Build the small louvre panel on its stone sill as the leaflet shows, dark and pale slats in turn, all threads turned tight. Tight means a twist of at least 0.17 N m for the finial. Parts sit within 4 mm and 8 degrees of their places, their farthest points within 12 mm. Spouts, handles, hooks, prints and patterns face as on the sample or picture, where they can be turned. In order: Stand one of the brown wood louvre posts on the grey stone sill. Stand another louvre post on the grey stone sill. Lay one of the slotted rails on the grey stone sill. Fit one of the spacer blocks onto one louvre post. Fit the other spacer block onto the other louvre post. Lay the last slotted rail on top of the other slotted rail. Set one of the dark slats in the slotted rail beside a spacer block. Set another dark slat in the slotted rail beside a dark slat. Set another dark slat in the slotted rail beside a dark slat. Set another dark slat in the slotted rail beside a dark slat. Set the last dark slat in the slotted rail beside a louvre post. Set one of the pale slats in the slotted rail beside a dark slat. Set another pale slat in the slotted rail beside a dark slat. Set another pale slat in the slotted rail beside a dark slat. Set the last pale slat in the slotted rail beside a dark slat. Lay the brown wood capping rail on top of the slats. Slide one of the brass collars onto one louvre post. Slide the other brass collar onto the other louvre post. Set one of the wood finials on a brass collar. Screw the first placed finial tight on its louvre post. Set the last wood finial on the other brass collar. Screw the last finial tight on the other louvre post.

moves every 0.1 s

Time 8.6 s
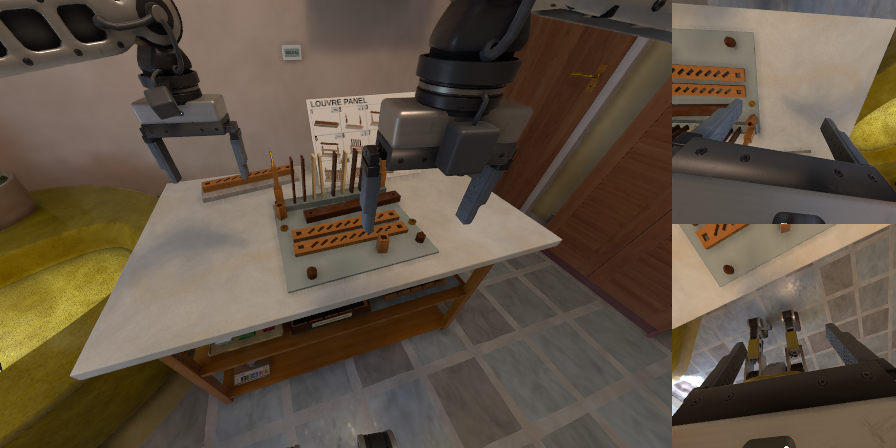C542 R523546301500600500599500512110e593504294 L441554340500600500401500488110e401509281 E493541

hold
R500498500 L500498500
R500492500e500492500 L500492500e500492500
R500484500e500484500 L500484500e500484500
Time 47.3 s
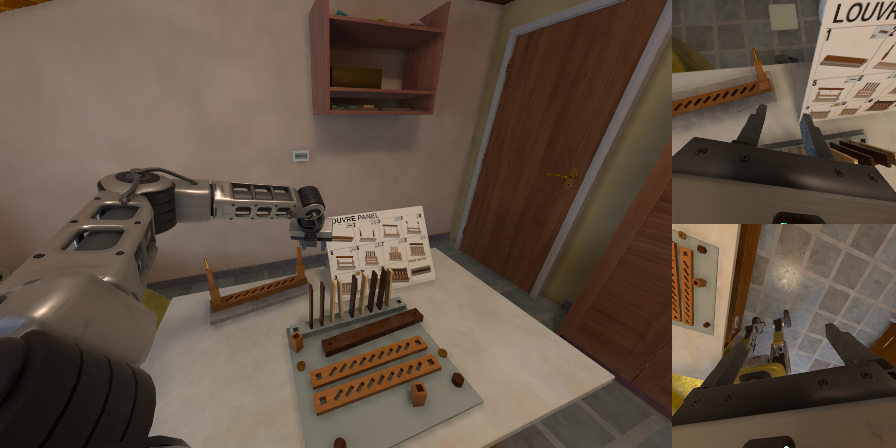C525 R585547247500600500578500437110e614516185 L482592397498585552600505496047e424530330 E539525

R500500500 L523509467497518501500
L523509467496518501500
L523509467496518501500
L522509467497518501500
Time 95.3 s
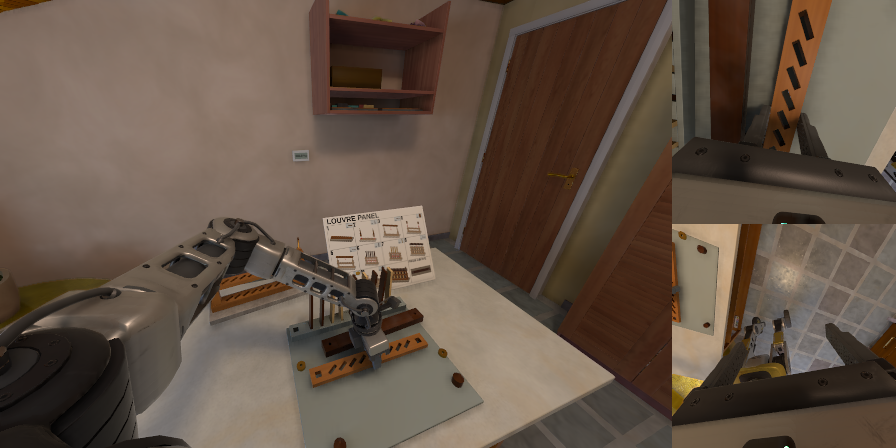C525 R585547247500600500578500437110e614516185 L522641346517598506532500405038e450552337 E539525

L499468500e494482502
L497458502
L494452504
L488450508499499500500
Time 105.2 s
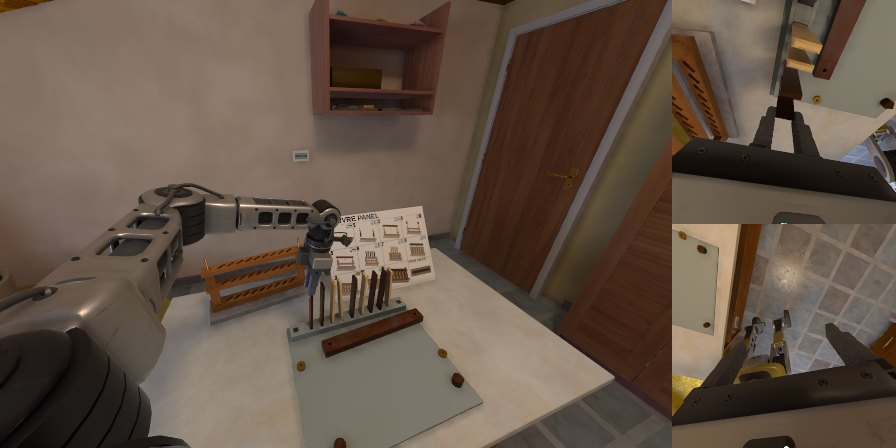C525 R585548247500600500578500437110e614516185 L480606369480598493533500406024e432537334 E539525

L501476500
L501467500
L495459502500502500500
L487456505499504500500
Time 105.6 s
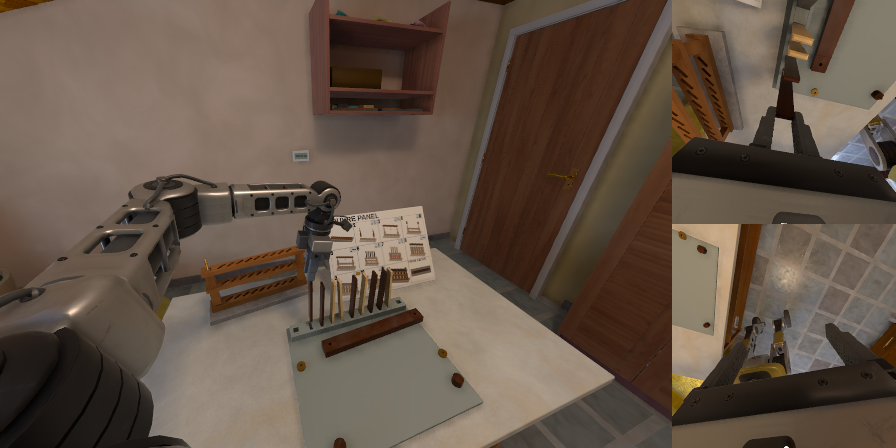C525 R585548247500600500578500437110e614516185 L479593370480598493532500405024e431533333 E539525

L477457508499507500500
L468462511500511500500e481489490
L460468513500513500500
L456474514500514500500
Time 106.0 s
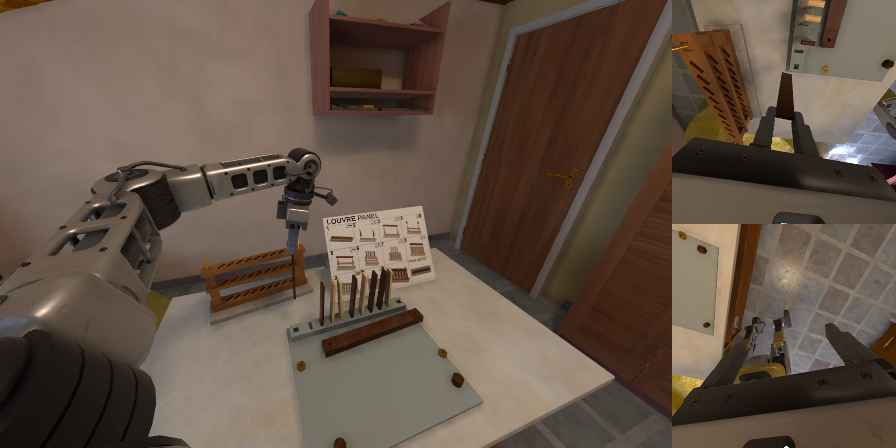C525 R585548247500600500578500437110e614516185 L469577373480598495520500402024e423529330 E539525

L454478516500515499500
L453481516500516500500
L452483516500516500500
L452485516500516500500
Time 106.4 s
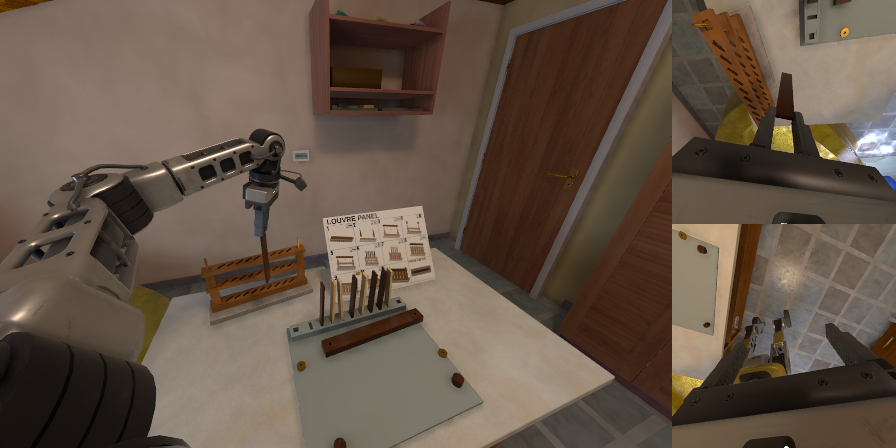C525 R585547247500600500578500437110e614516185 L447567381480598500495499400024e415530325 E539525

L452486517500517500500
L452487517500517500500
L452487516501517499500
L452488516501516499500
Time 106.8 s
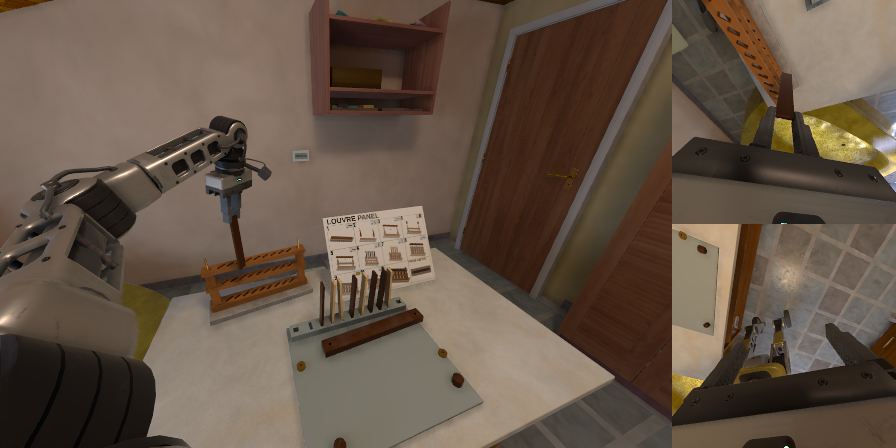C525 R585548247500600500578500437110e614516185 L428562387482598504474499403024e410532321 E539525

L455491515500515500500
L462497513500514501500
L475503509500510501500
L487507505
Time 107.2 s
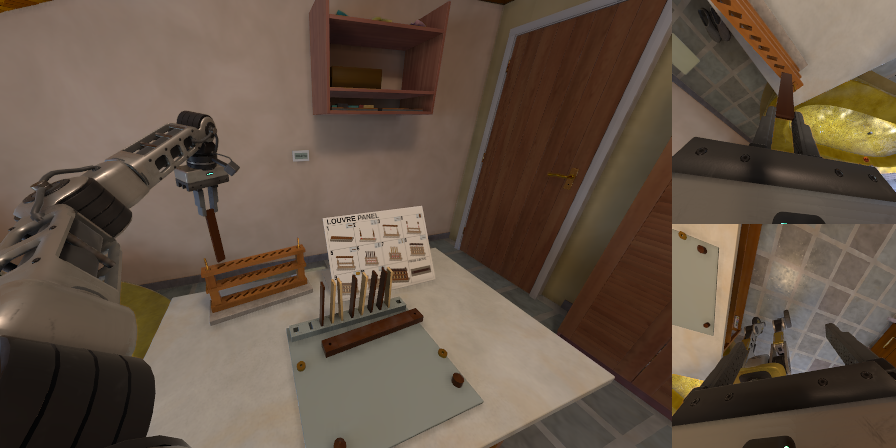C525 R585547247500600500578500437110e614516185 L410560393484598508453500411024e410531321 E539525

L495506503501502500500
hold
L500500500500500500500
hold
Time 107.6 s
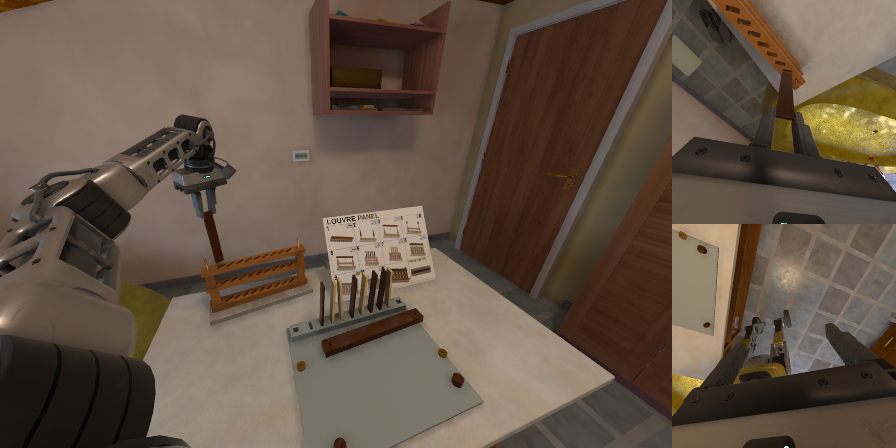C525 R585547247500600500578500437110e614516185 L408561393484598509452500412024e410532321 E539525

L501500500
hold
hold
hold
L500505500
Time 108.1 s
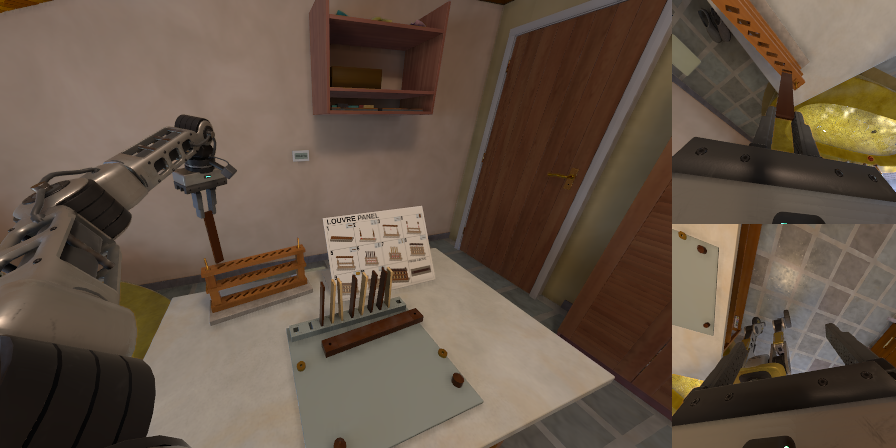C525 R585548247500600500578500437110e614516185 L409561393484598509452500412024e410532321 E539525

L500509501499500499500
L500510501
L500508500
L500509499
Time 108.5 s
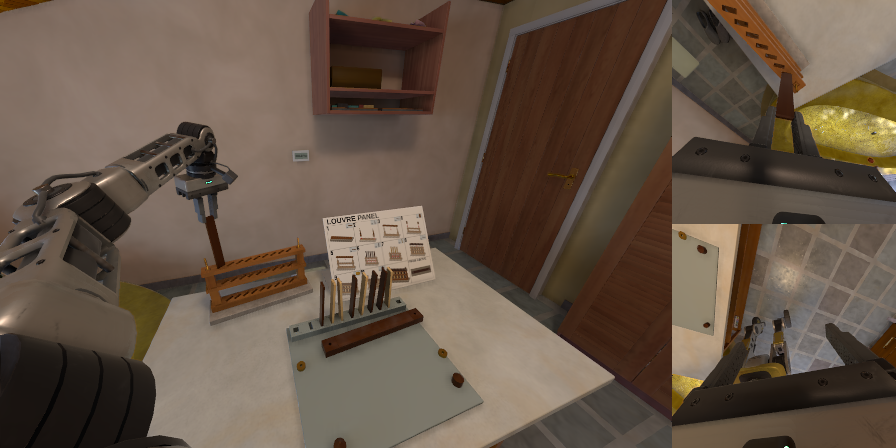C525 R585548247500600500578500437110e614516185 L408565393485599508452500412024e409533321 E539525

L500512500
L500518500
L500523500
L500525500
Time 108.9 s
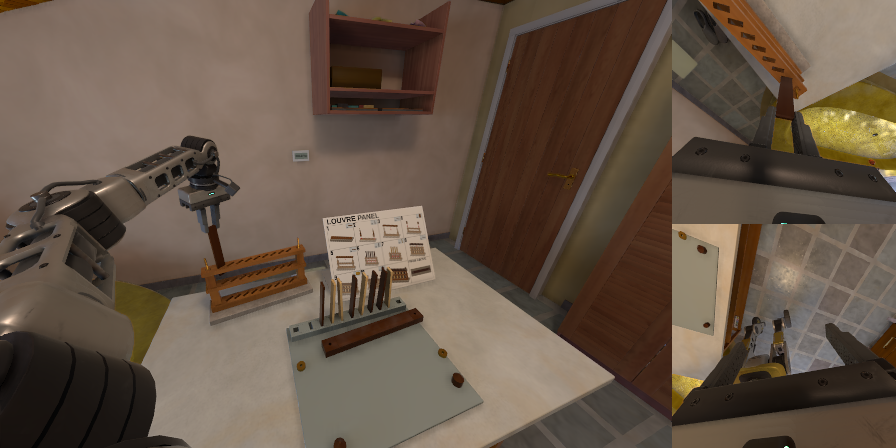C525 R585547247500600500578500437110e614516185 L409574393485599508452500412024e408535320 E539525

L500523500
L499519500
L500514500
L500516500
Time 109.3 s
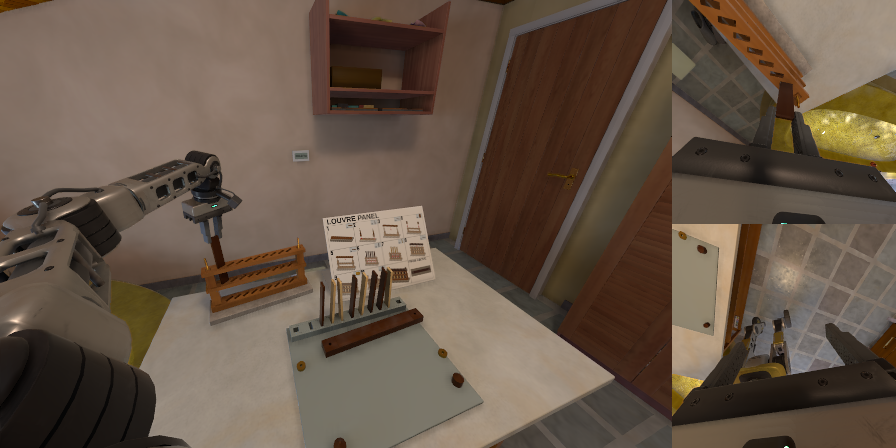C525 R585547247500600500578500437110e614516185 L409582394485599508452500412024e406537318 E539525

L500520500
L500523500
L500524500
L500524500
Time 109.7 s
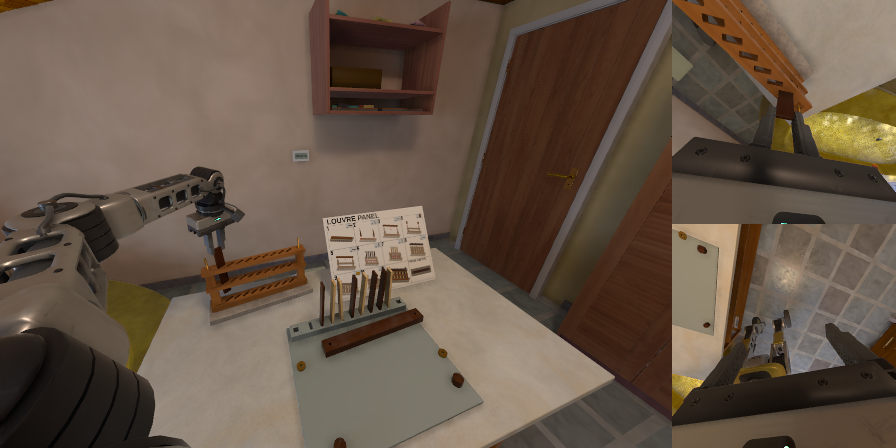C525 R585547247500600500578500437110e614516185 L408592394485599508452500412024e406538318 E539525

L499523500
L499519500
L500514500
L500513500500500499500
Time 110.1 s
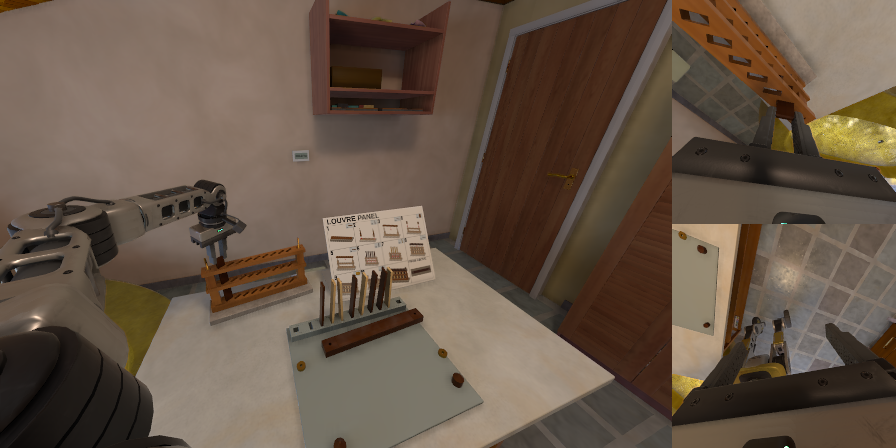C525 R585547247500600500578500437110e614516185 L408599393485599508452500412024e406539318 E539525

L499514501
L499512501
L500507500
hold
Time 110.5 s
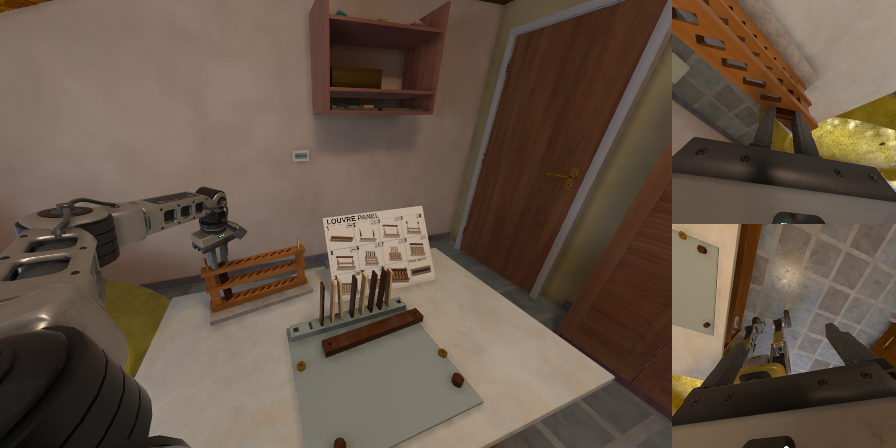C525 R585548247500600500578500437110e614516185 L408604394486599508452500412024e406540319 E539525

hold
hold
L500500500500500500510
L500500500500500500508
hold
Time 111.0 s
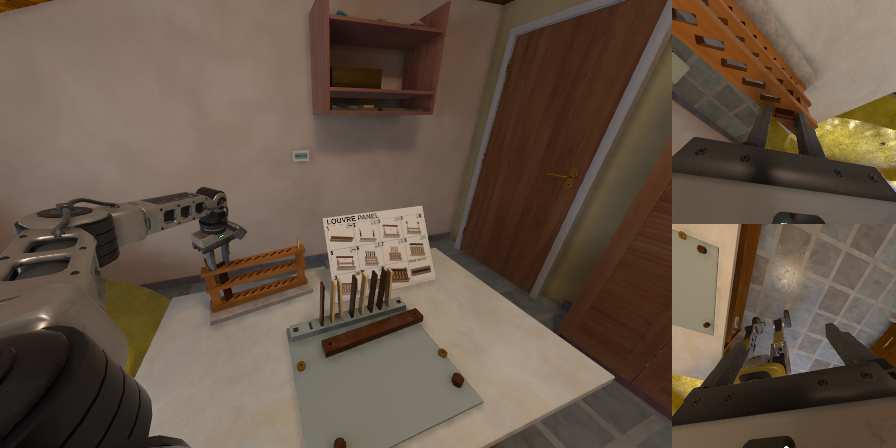C525 R585548247500600500578500437110e614516185 L408604394486599508452500412032e406540318 E539525

hold
hold
L500497500
L500493500
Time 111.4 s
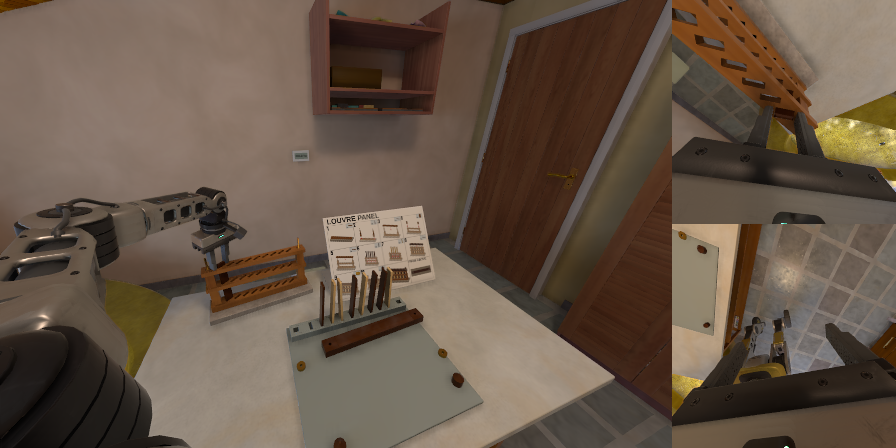C525 R585548247500600500578500437110e614516185 L408603394486599508452500412032e406540318 E539525

L500487500
L501482500
L509480498500497500500
L519481495499494500505
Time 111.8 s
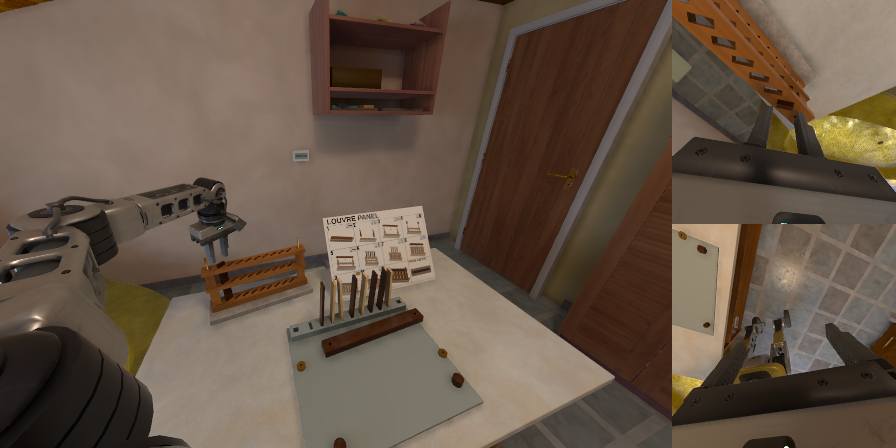C525 R585547247500600500578500437110e614516185 L410596393486599508454500411032e406539318 E539525

L533486491499490501500
L544491488500487501500
L550496487500485501500
L551499487500485501500
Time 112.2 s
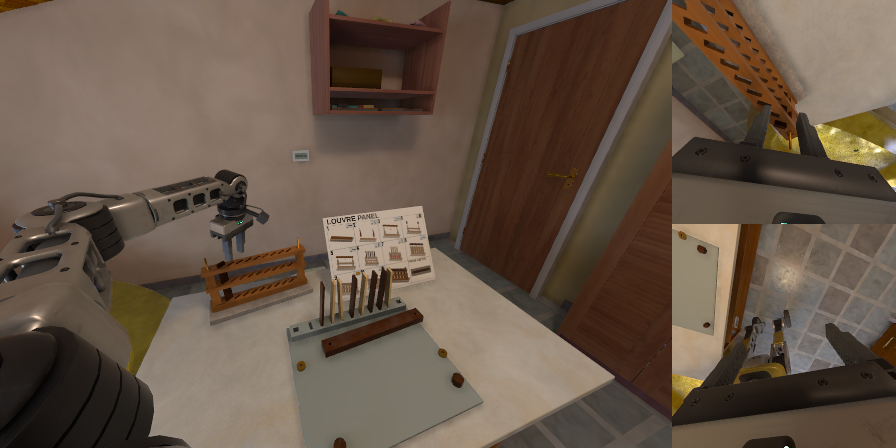C525 R585547247500600500578500437110e614516185 L427592389483598505470499405037e408538320 E539525

L551500486500485501500
L551500486500484501500
L551499486500484501500
L551499486499484501500e524494515
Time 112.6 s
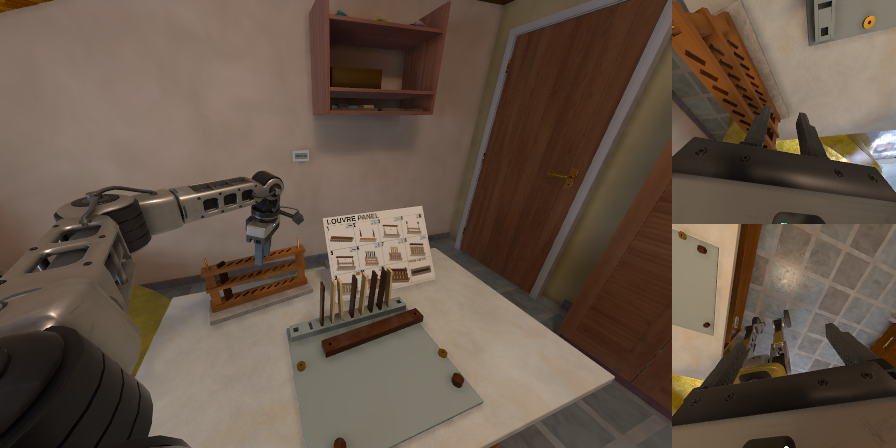C525 R585547247500600500578500437110e614516185 L448592383480598501492499400037e415537325 E539525

L551500486500484501500e527493516
L551500487500485501500e529494515
L551500487500485501500e532496515
L550501487500485501500e534496514
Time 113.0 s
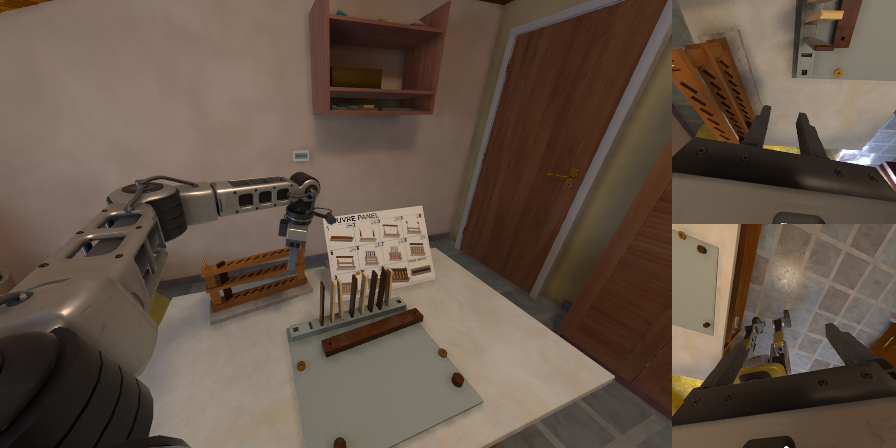C525 R585547247500600500578500437110e614516185 L470591377479598496515499401037e428535332 E539525

L546505487500486501500
L539509489500488500500
L526510493500492500500
L513510497500496500500
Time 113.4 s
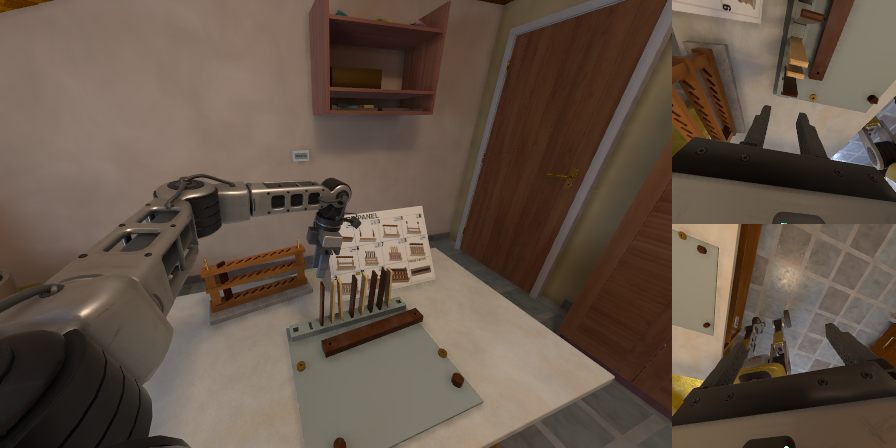C525 R585548247500600500578500437110e613516185 L487595373479597492532499405037e439535336 E539525

L504507499
hold
hold
hold
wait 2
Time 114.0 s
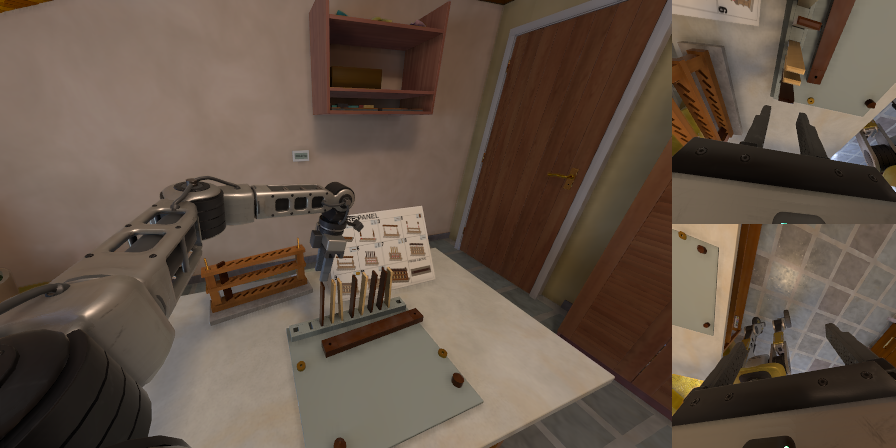C525 R585547247500600500578500437110e614516185 L488596372479597492533499406037e440535336 E539525

hold
L500506500
L500513499501501500500
L500519499
L499520499
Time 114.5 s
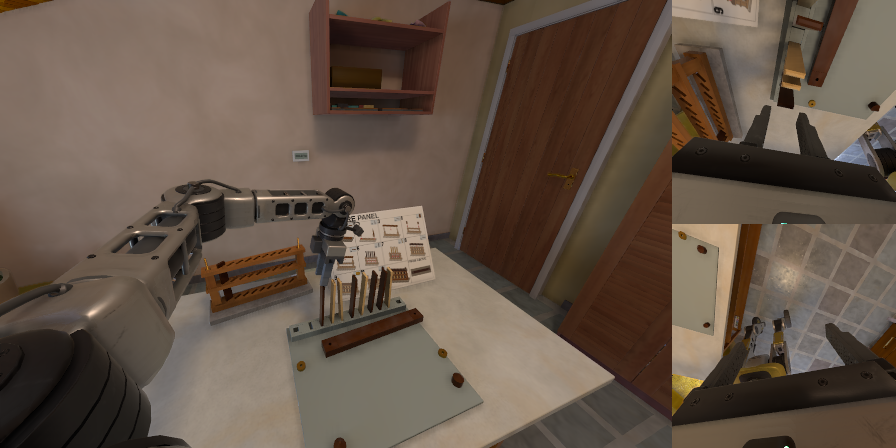C525 R585547247500600500578500437110e614516185 L488601372479597493532500405037e440537336 E539525

L500516499
L500510499
L500505500
hold
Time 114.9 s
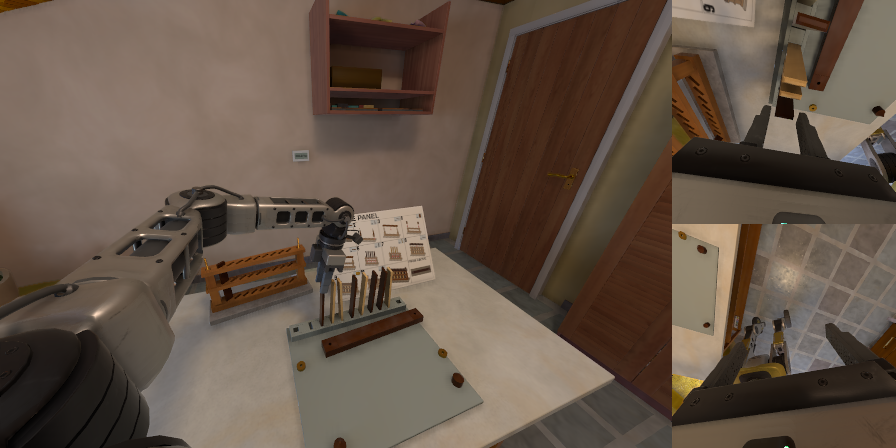C525 R585547247500600500578500437110e614516185 L488606372479598493532500405037e440539336 E539525

hold
L500499500500500500482
hold
hold
